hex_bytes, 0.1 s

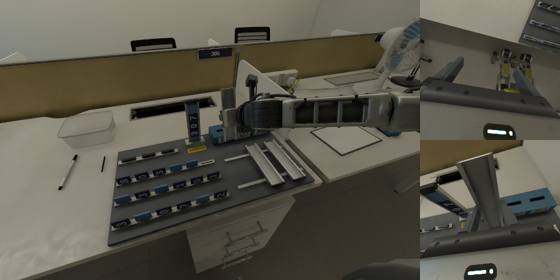R 64 312 462, -25 55 79, 95 0 30, 44. L -379 157 46, 0 100 0, 95 0 31, 110. Base. Head -18 42. Camera 460, 0 67 74, 100 0 0

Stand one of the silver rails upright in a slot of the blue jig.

8587FB83580C8ED7F9B01800800800800800800000800800800800800
